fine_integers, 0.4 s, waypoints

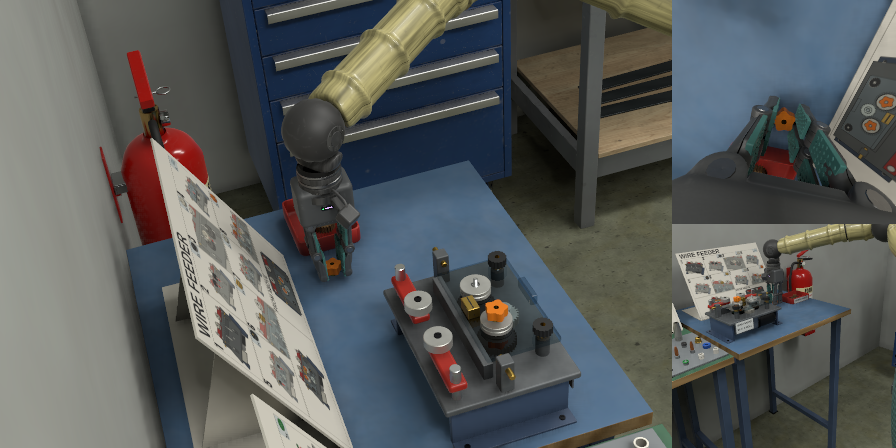R 857 -453 27, 0 0 -100, 95 -31 0, 23. Camera 1400 611 1009, -37 -70 -61, -84 54 -11
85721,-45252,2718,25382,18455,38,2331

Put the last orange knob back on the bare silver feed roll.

84336,-39515,11480,16820,26586,40,73
